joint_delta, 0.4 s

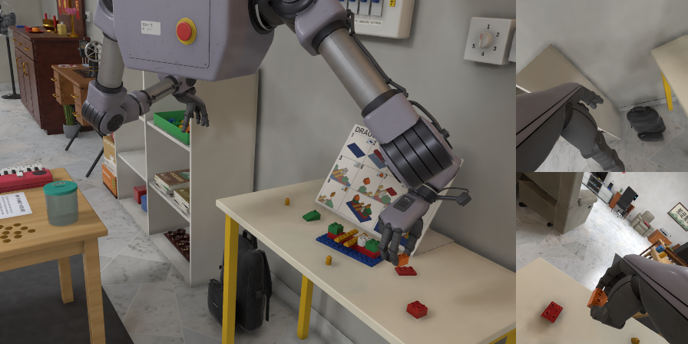R joints -25 48 111 68 -106 -136, 174 -442 128, 1 0 -100, -89 46 -1, 25, tips 14 24 124, 22 64 125, 5 64 125, -12 41 57, -27 38 53. L joints 1 25 109 21 -71 9, 487 386 219, 0 0 -100, -100 0 0, 96, tips 15 12 123, 26 -105 124, 5 -106 125, -16 -106 122, -40 -102 103. Torso joints 547. Base. Camera -784 -627 647, 81 47 -34, 52 -85 5

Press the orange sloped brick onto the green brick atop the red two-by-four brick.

R496500502502502500485t505536486i498481493m500484493r500501498l500502498 L495505503502502503500 B495503504
